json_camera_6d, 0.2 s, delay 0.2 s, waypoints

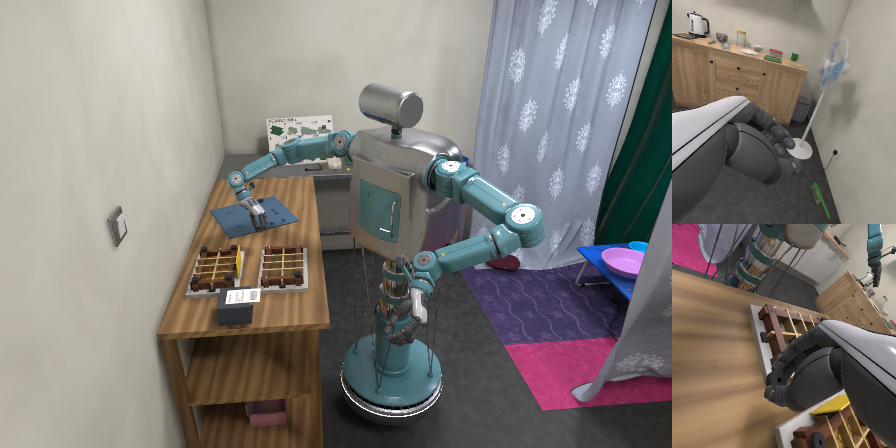R -329 17 1939, 1 88 47, 75 30 -59, 17, tips 16 28 124, 23 60 125, 6 61 125. L 141 283 1170, -75 66 -1, -39 -43 82, 13, tips 15 -33 124, 21 -61 125, 4 -61 125. Base. Camera 1020, -1 -88 -47
{"right": {"position": [-0.329, 0.017, 1.939], "rotation": [0.662, -0.357, 0.659, 0.749, 0.302, -0.590], "gripper": 0.017, "thumb": [0.016, 0.028, 0.124], "index": [0.023, 0.060, 0.125], "middle": [0.006, 0.061, 0.125]}, "left": {"position": [0.141, 0.283, 1.170], "rotation": [-0.535, -0.615, -0.579, -0.389, -0.429, 0.815], "gripper": 0.013, "thumb": [0.015, -0.033, 0.124], "index": [0.021, -0.061, 0.125], "middle": [0.004, -0.061, 0.125]}, "base": [0.000, 0.000, 0.000]}

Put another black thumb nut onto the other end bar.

{"right": {"position": [-0.329, 0.017, 1.939], "rotation": [0.673, -0.356, 0.649, 0.740, 0.309, -0.597], "gripper": 0.002, "thumb": [0.017, 0.047, 0.118], "index": [0.022, 0.051, 0.122], "middle": [0.006, 0.052, 0.121]}, "left": {"position": [0.141, 0.283, 1.170], "rotation": [-0.538, -0.613, -0.579, -0.386, -0.432, 0.815], "gripper": 0.013, "thumb": [0.015, -0.033, 0.124], "index": [0.021, -0.061, 0.125], "middle": [0.004, -0.060, 0.125]}, "base": [0.008, 0.082, 0.006]}
